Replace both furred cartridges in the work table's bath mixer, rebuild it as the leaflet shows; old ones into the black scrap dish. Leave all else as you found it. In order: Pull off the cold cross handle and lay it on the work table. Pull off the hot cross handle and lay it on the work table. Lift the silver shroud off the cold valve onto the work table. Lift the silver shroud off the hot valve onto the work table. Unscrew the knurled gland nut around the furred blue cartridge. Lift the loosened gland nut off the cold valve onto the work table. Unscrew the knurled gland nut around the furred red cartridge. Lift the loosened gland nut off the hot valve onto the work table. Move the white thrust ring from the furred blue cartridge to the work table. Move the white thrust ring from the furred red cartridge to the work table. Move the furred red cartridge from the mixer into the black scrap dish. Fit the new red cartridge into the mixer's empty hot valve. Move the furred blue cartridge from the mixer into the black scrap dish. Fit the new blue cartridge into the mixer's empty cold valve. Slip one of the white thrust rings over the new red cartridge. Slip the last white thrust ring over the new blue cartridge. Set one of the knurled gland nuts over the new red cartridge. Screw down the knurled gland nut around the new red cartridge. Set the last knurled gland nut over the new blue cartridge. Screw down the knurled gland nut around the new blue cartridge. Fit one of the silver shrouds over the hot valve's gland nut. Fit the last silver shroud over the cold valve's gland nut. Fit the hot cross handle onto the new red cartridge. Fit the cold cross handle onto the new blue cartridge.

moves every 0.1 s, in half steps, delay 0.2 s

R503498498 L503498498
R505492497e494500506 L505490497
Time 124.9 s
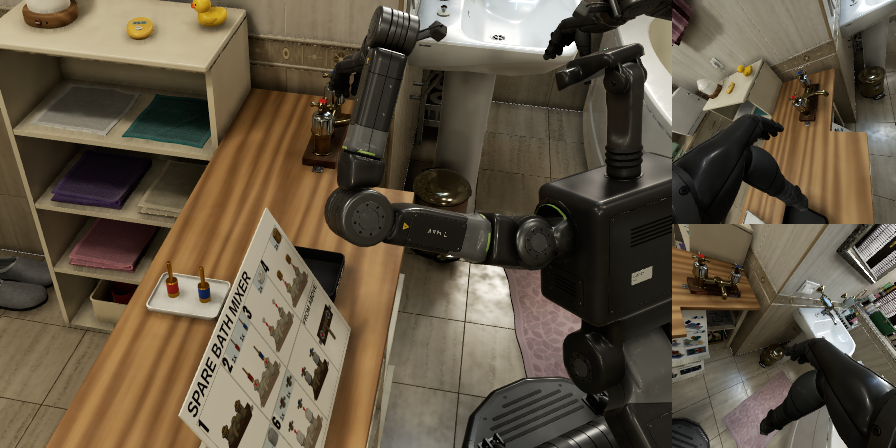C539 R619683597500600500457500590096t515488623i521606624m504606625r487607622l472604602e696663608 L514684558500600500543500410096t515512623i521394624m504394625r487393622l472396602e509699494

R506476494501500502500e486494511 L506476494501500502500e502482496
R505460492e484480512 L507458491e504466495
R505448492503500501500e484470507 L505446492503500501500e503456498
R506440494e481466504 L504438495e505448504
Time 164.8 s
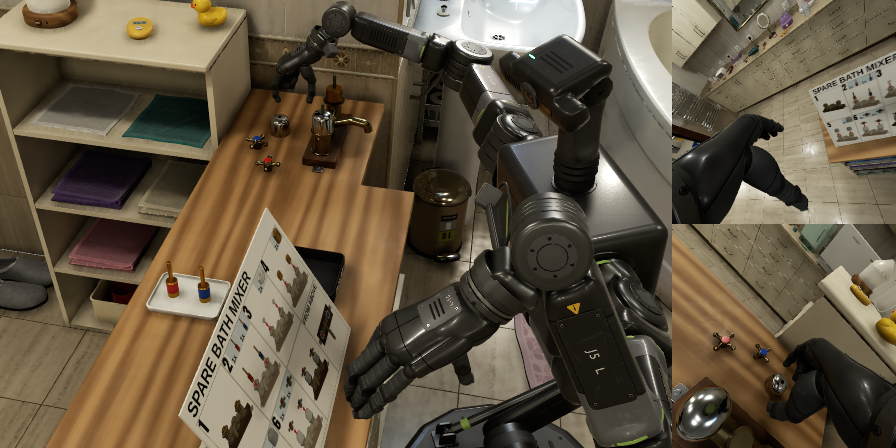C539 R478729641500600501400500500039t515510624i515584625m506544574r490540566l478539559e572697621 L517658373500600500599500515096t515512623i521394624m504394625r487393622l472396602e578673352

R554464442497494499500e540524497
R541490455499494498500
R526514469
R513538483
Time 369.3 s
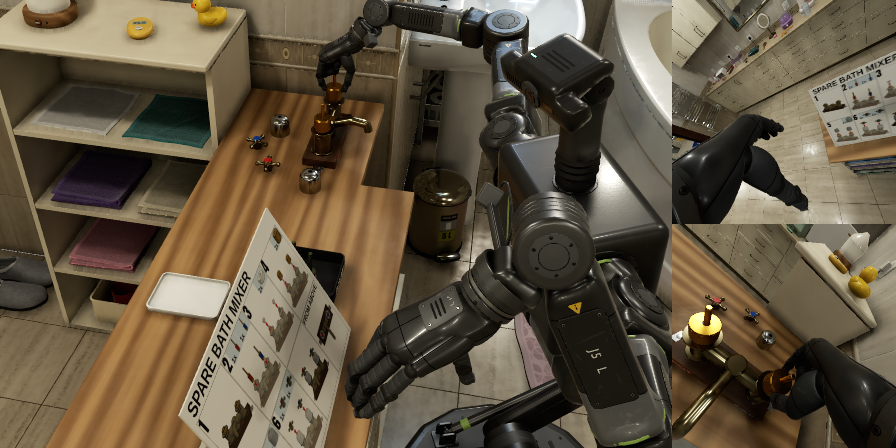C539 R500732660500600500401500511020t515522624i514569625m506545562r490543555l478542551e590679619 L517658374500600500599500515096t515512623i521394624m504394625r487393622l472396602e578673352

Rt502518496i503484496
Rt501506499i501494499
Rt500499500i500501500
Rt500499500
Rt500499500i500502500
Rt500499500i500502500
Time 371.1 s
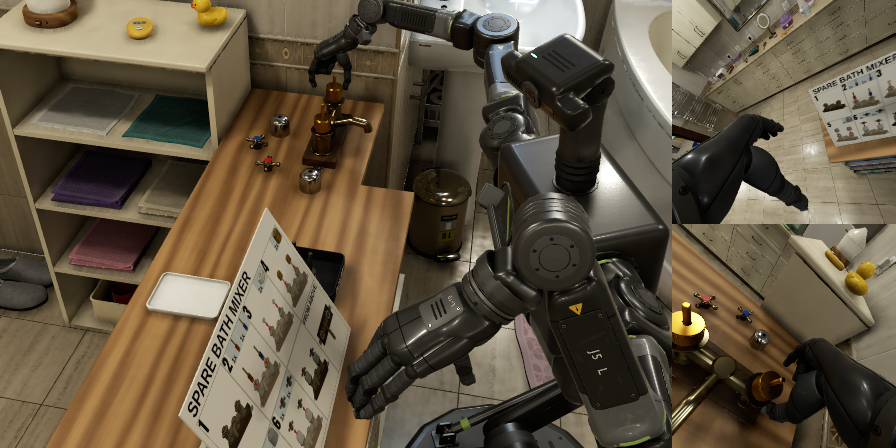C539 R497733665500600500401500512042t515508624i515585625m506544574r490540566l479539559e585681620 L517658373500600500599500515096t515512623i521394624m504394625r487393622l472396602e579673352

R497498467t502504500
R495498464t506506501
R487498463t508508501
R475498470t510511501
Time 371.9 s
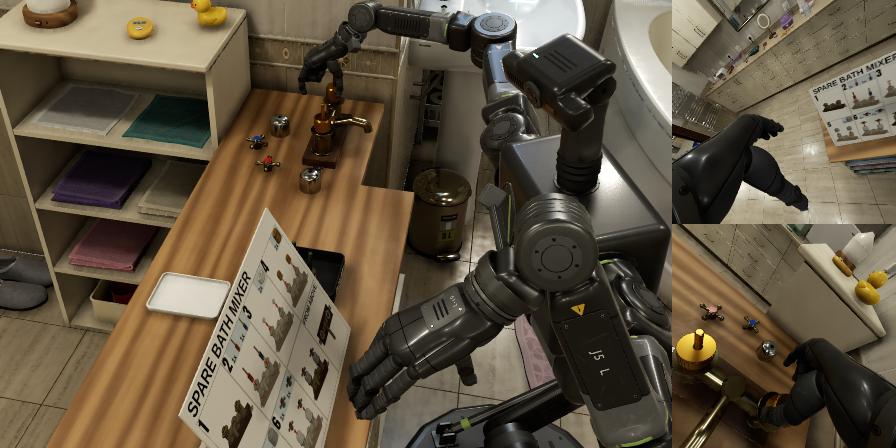C539 R491734656500600500401500512046t521503624i515585625m506544574r490540566l479539559e584681620 L517658373500600500599500515096t515512623i521394624m504394625r487393622l472396602e579673352

R482500529t496503500
R501500532t495498500
R517498529t493496500
R529498522t492493500
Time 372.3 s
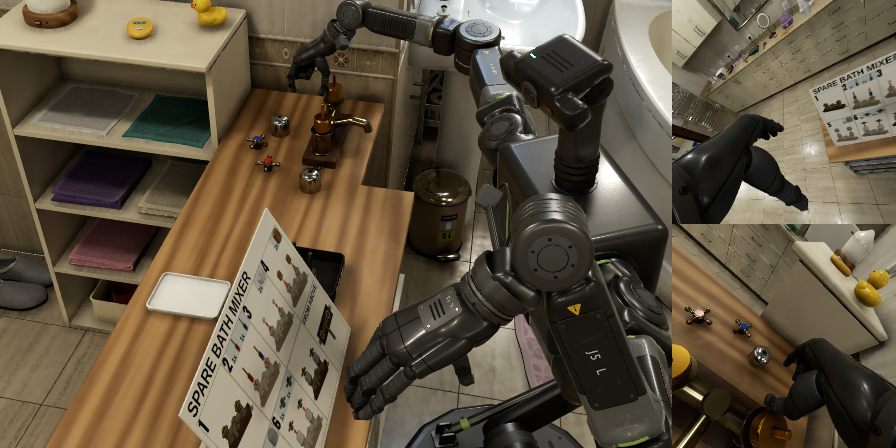C539 R485734660500600500401500512033t521517624i515585625m506544574r490540566l479539559e576685620 L517658373500600500599500515096t515512623i521394624m504394625r487393622l472396602e579673352

R536500509t493490500
R539500495t495485500
R537500485t500481500
R525498471t505480501
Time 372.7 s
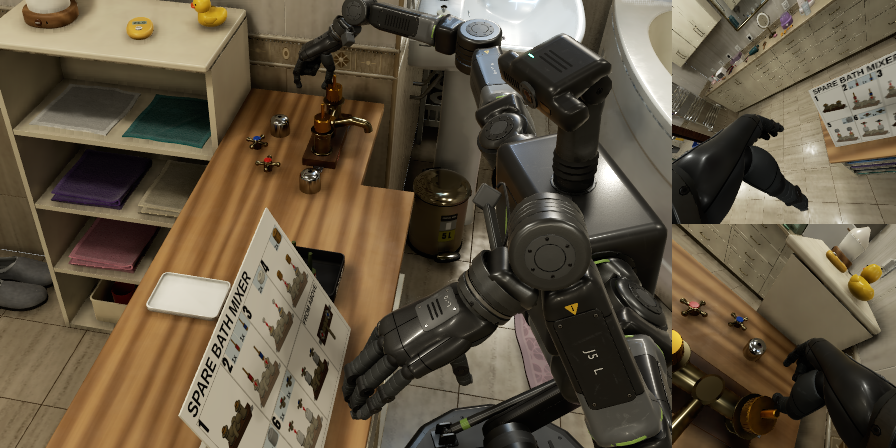C539 R489734664500600500401500512027t509523623i515585625m506544574r490540566l479539559e577685620 L516658374500600500599500515096t515512623i521394624m504394625r487393622l472396602e579673352

R513496462t510485501
R496496463t513493501
R483498468t512499501
R472500477t510504501
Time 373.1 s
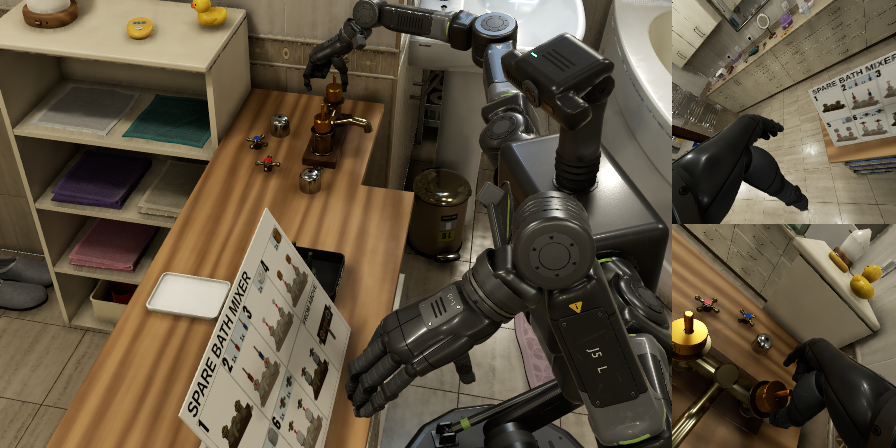C539 R495734660500600500401500512050t509499623i515585625m506544574r490540566l479539559e585681620 L517658374500600500599500515096t515512623i521394624m504394625r487393622l472396602e579673352

R467500487t506508501
R465500500t502511501
R469500511t498513500
R478500525t495513500
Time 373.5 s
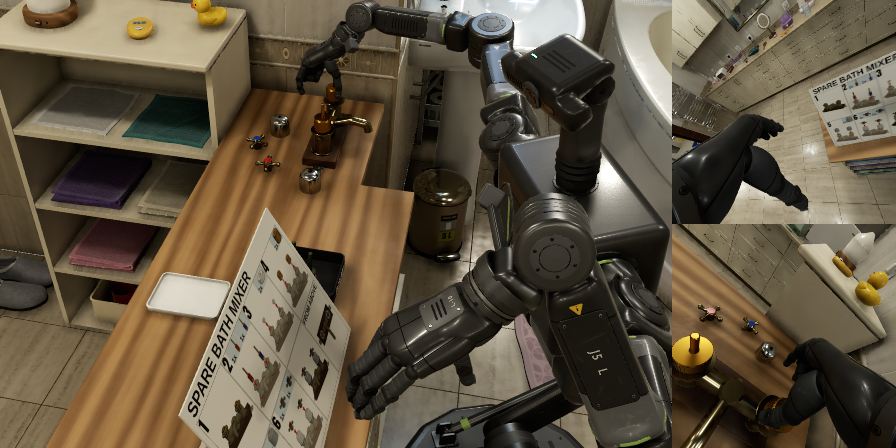C539 R490734656500600500401500512053t522497624i515585625m506544574r490540566l479539559e583681620 L517658373500600500599500515096t515512623i521394624m504394625r487393622l472396602e579673352

R492500533t494510500
R510500533t492506500
R526498529t490501500
R535498516t490496500
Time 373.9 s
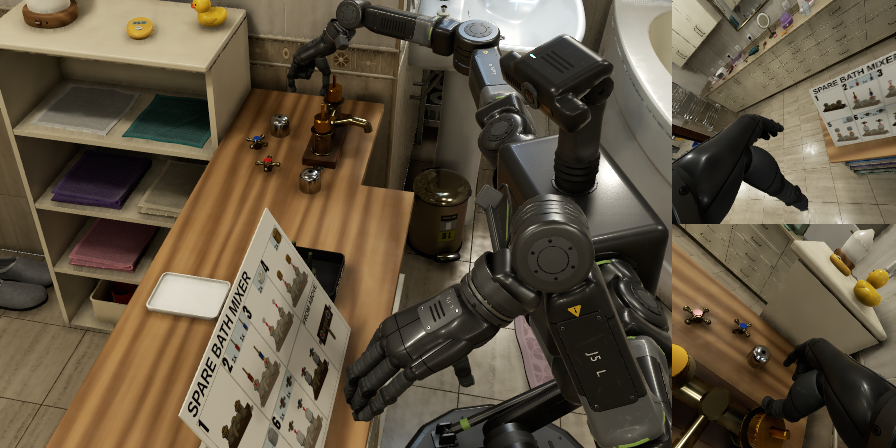C539 R485734661500600500401500512035t524514624i515585625m506544574r490540566l479539559e576685620 L517658373500600500599500515096t515512623i521394624m504394625r487393622l472396602e579673352

R540500504t490489500
R538500489t494483501
R531500477t499478501
R520498467t505479501
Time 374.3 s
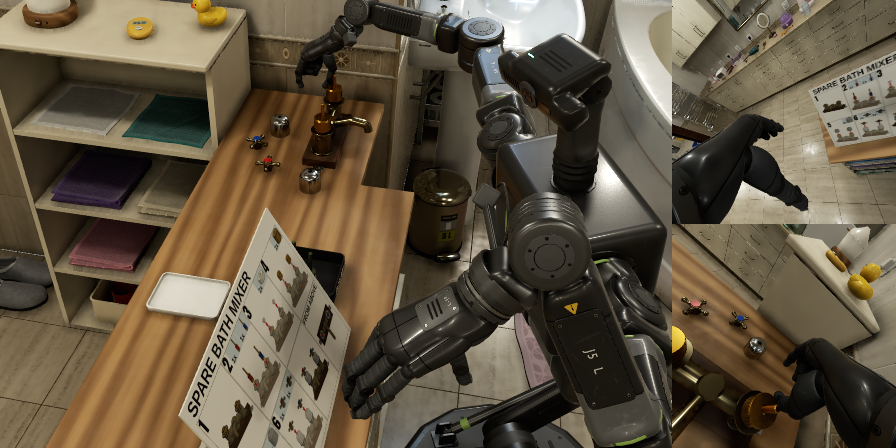C539 R491734664500600500401500512025t509525622i515585625m506544574r490540566l479539559e579684620 L516658374500600500599500515096t515512623i521394624m504394625r487393622l472396602e579673352

R505498462t509485500
R488498465t513493501
R476498472t513499501
R468500482t511505501
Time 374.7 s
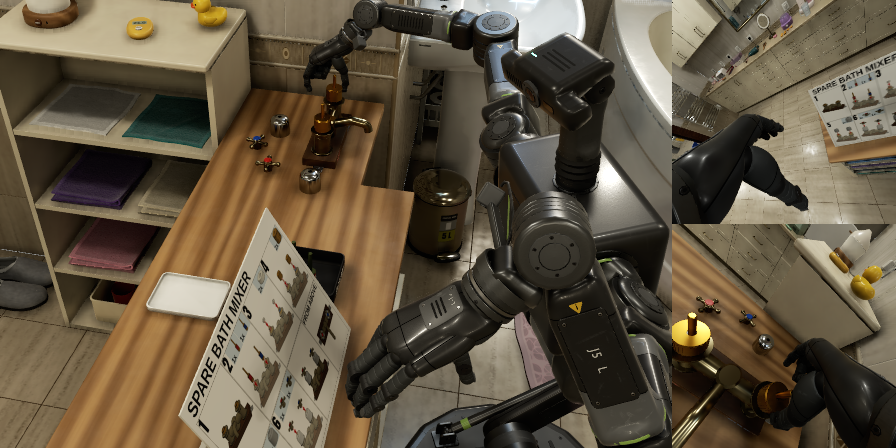C539 R495734660500600501401500512051t507499623i515585625m506544574r490540566l479539559e585680620 L517658373500600500599500515096t515512623i521394624m504394625r487393622l472396602e578673352

R464500494t507509501
R465500507t502511501
R472500519t498511500
R487500529t495511500
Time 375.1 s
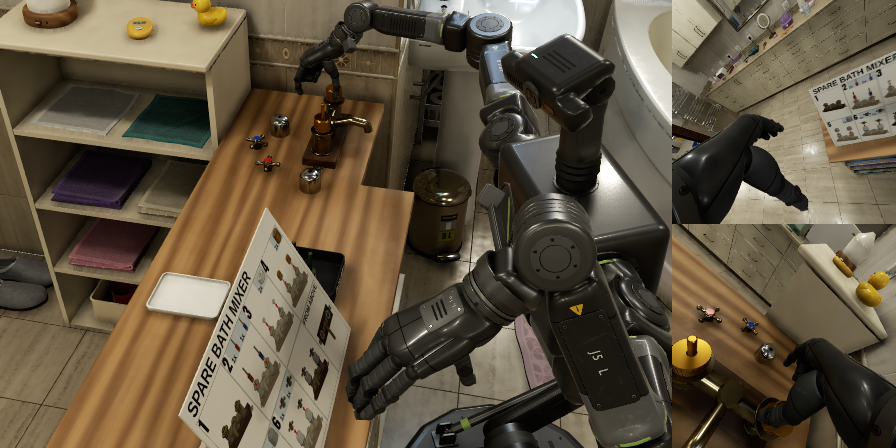C539 R488734657500600500401500512051t524499624i515585625m506544574r490540566l479539559e582681620 L517658373500600500599500515096t515512623i521394624m504394625r487393622l472396602e579673352

R504500535t493508500
R520498530t491504500
R531498521t489498500
R538500510t489492500
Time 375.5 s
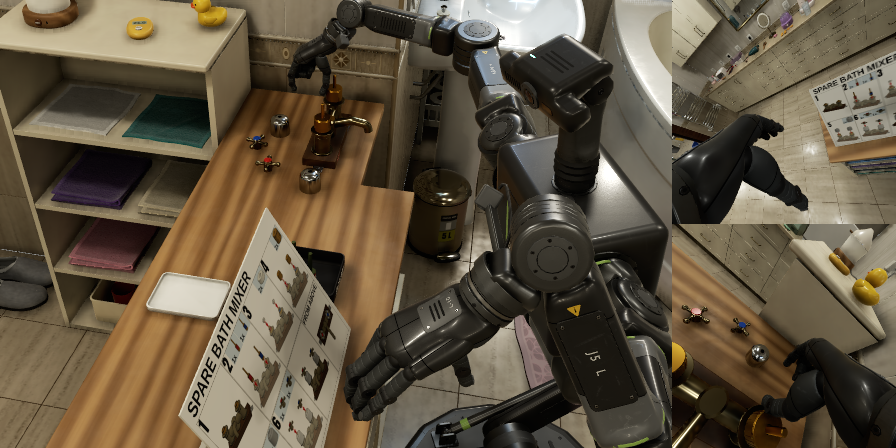C539 R486734662500600500401500512034t524516624i515585625m506544574r490540566l479539559e576685620 L517658373500600500599500515096t515512623i521394624m504394625r487393622l472396602e579673352

R540500497t490485500
R535500484t495479501
R528500472t501476501
R511498463t506479501
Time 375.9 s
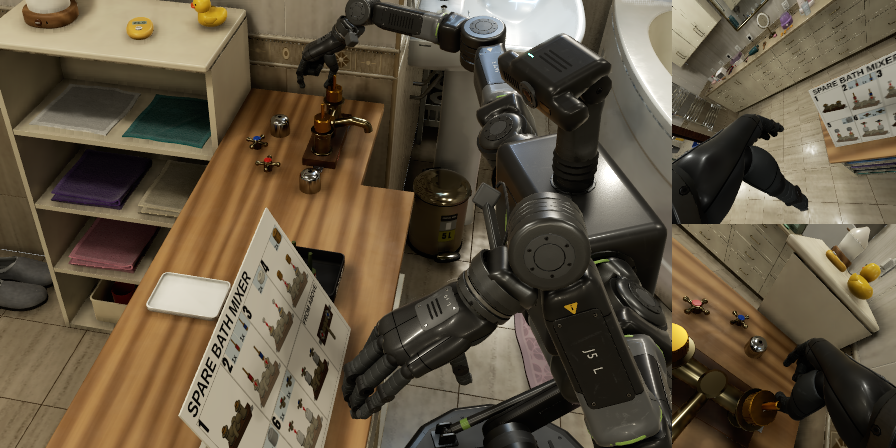C539 R491733664500600500401500512026t507523622i515585625m506544574r490540566l479539559e579683620 L516658374500600500599500515096t515512623i521394624m504394625r487393622l472396602e579673352

R495498461t511488501
R481498467t513497501
R475498470t514503501
R486500469t508508501
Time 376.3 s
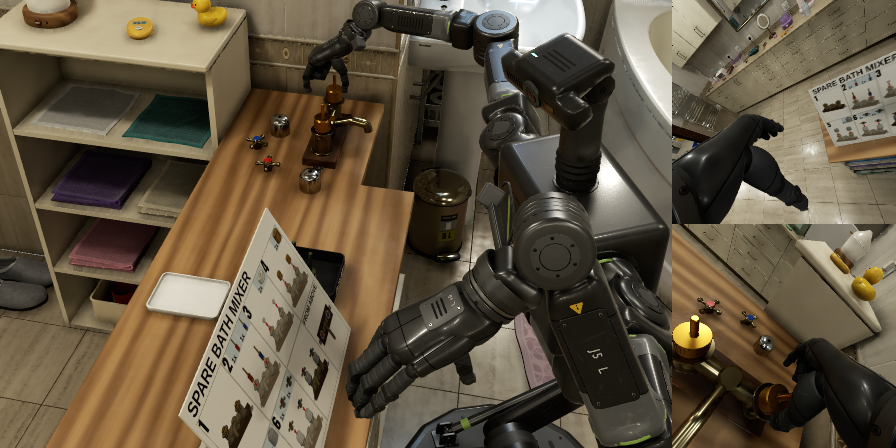C539 R494734659500600500401500512053t508496623i515585625m506544574r490540566l479539559e585680620 L517658373500600500599500515096t515512623i521394624m504394625r487393622l472396602e579673352

R509502472t503510501
R541498503t498508501
R556494543t496505500
R521496571
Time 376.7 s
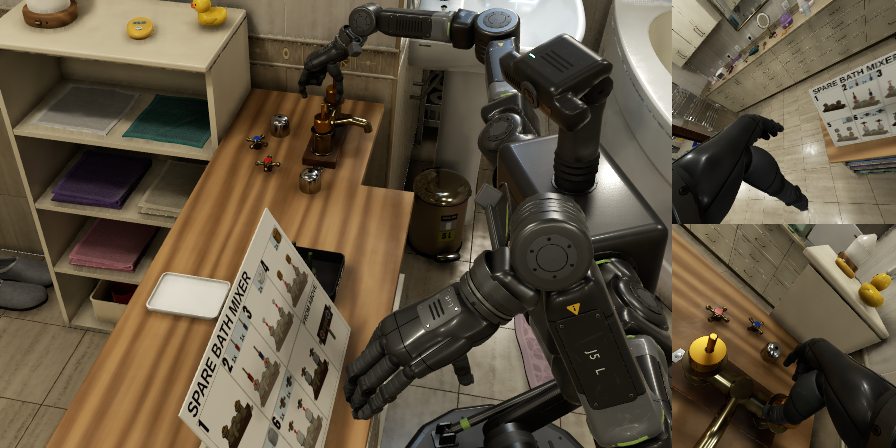C539 R493734653500600500401500512045t519504624i515585625m506544574r490540566l479539559e586678619 L517658373500600500599500515096t515512623i521394624m504394625r487393622l472396602e579673352

R476500573
R457502537
R466502494
R489496469
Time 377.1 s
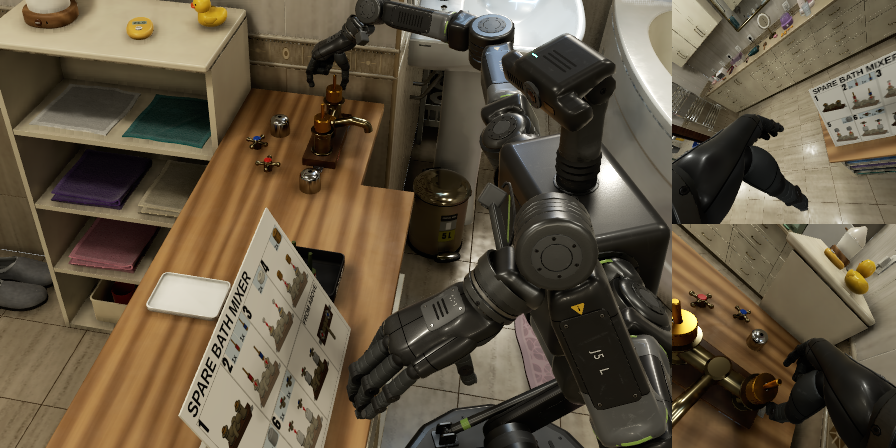C539 R495734667499600500401499512042t515508624i515585625m506544574r490540566l479539559e583682620 L517658373500600500599500515096t515512623i521394624m504394625r487393622l472396602e579673352

R508494463
R509496460t507502501
R498496457
R483496456t514500502
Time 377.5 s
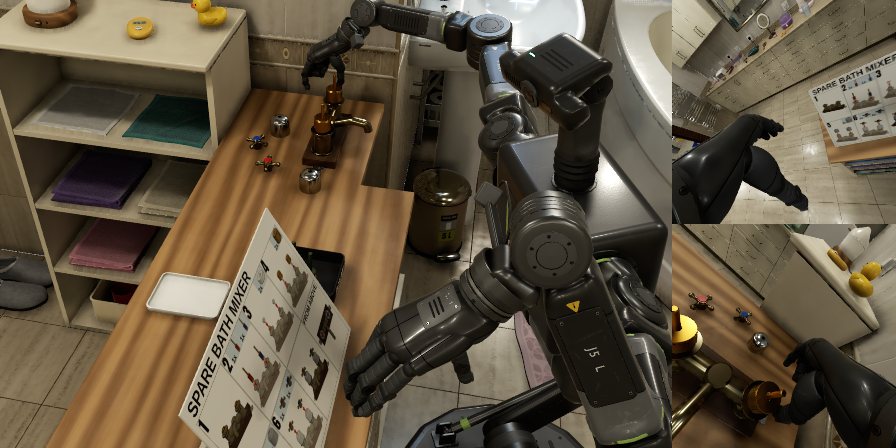C539 R494734663500600501401500512040t504510623i515585625m506544574r490540566l479539559e582682620 L517658374500600500599500515096t515512623i521394624m504394625r487393622l472396602e578673352

R473496455t519500502
R475496461t525503503
Rt532506504
Rt535510504
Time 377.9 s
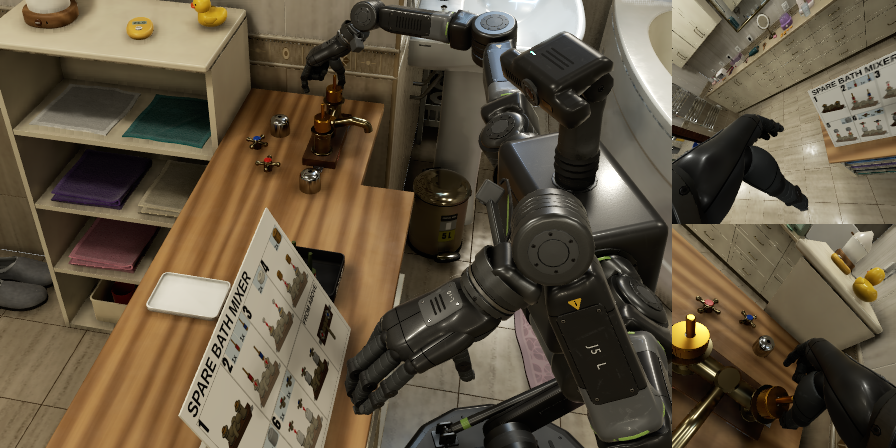C539 R493734660500600502401500511047t492503620i515585625m506544574r490540566l479539559e585680620 L517657374500600500599500515096t515512623i521394624m504394625r487393622l472396602e579673352

Rt536513504
Rt536516503
Rt536518503
Rt537520502
R485494467t537522502
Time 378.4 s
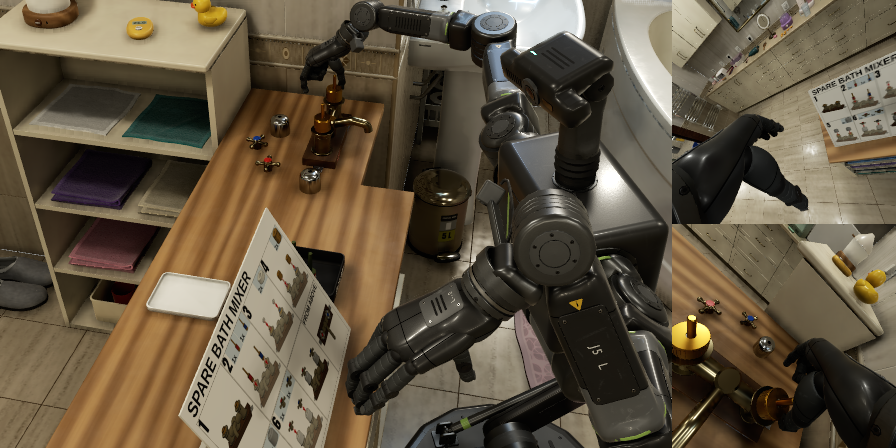C539 R493734660499600502400499510048t493501621i515585625m506544574r490540566l479539559e584681620 L517657374500600500599500515096t515512623i521394624m504394625r487393622l472396602e579673352

R490496455t537523501
R498496445t537523501
R518494468t538523501
R537494520t526526498
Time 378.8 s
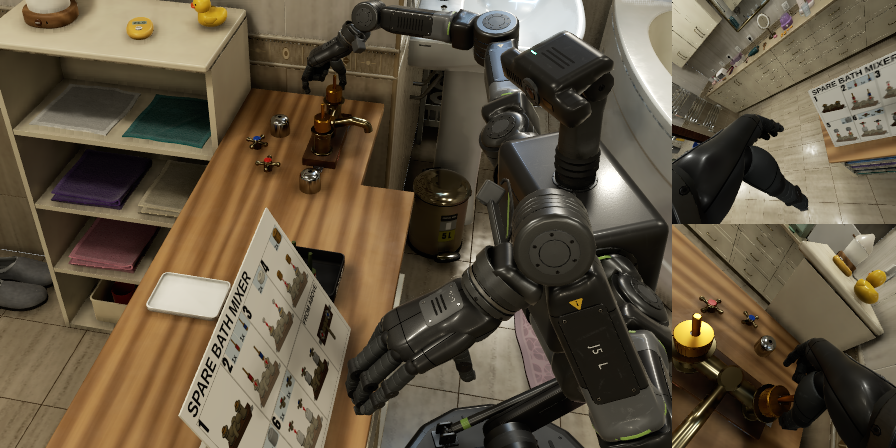C539 R494734658500600502400500510047t496503621i515585625m506544574r490540566l479539559e585680620 L517657374500600500599500515096t515512623i521394624m504394625r487393622l472396602e579673352

R523500575t495495501
R480504584t485485502
R460506550t480485502
R470506516t472495502
